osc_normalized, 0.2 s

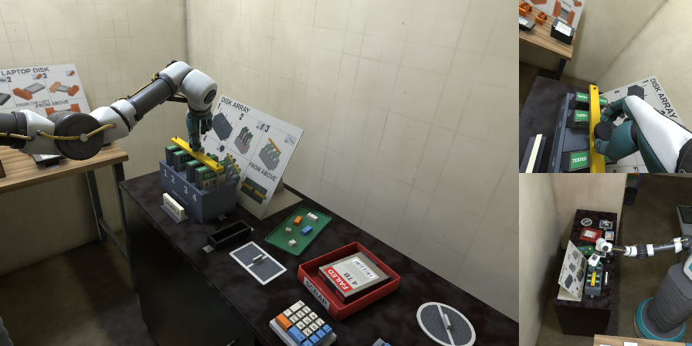R 644 -414 199, 0 0 -100, 86 51 0, 32, tips 16 24 125, 23 71 125, 6 71 126, -10 40 66, -22 40 59. Base. Camera -210 -887 638, 84 26 -48, 32 -95 6

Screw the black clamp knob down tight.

[0.000, 0.003, 0.000, 0.000, 0.000, -0.338, 0.67, 0.004, 0.053, -0.015, -0.003, -0.018, -0.003, 0.000, -0.016, -0.011, 0.000, 0.000, -0.007, 0.003, 0.000, -0.007, 0.000, 0.000, 0.000]
